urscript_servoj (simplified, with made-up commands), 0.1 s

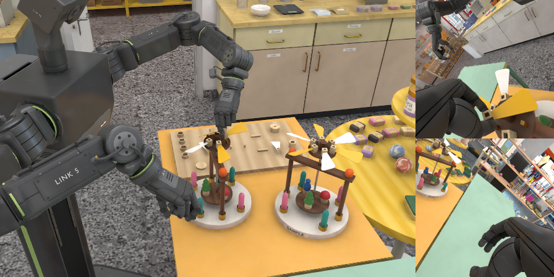R joints 113 75 -96 129 78 -73 48, 454 -251 334, 0 0 -100, 99 17 0, 30, tips 12 18 104, 20 61 105, 6 60 105, -8 34 55, -18 33 50. L joints 108 56 -104 107 129 -61 -58, 457 143 295, 7 -4 -100, 15 99 -3, 2, tips 13 -29 104, 13 -50 105, 5 -38 53, -9 -36 47, -18 -35 43. Torso joints 783. Base. Camera 668 -802 909, -22 80 -56, 97 26 -1
right: servoj([1.9707, 1.3045, -1.6800, 2.2562, 1.3600, -1.2688, 0.8308])
right: rq_move(161)
right: set_thumb([0.012, 0.018, 0.104])
right: set_index([0.020, 0.061, 0.105])
right: set_middle([0.006, 0.060, 0.105])
right: set_ring([-0.008, 0.034, 0.055])
right: set_little([-0.018, 0.033, 0.050])
left: servoj([1.8846, 0.9735, -1.8200, 1.8669, 2.2599, -1.0607, -1.0208])
left: rq_move(248)
left: set_thumb([0.013, -0.029, 0.104])
left: set_index([0.013, -0.050, 0.105])
left: set_middle([0.005, -0.038, 0.053])
left: set_ring([-0.009, -0.036, 0.047])
left: set_little([-0.018, -0.035, 0.043])
set_torso([0.783])
set_base([0.000, 0.000, 0.0000])

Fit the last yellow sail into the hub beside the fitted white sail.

right: servoj([1.9729, 1.3038, -1.6784, 2.2551, 1.3628, -1.2711, 0.8299])
right: rq_move(160)
right: set_index([0.020, 0.060, 0.105])
right: set_ring([-0.009, 0.034, 0.055])
right: set_little([-0.017, 0.033, 0.050])
left: servoj([1.9244, 0.9956, -1.8426, 1.9026, 2.3023, -1.0845, -1.0055])
left: rq_move(254)
left: set_thumb([0.014, -0.046, 0.098])
left: set_index([0.016, -0.033, 0.098])
left: set_ring([-0.009, -0.035, 0.047])
set_torso([0.782])
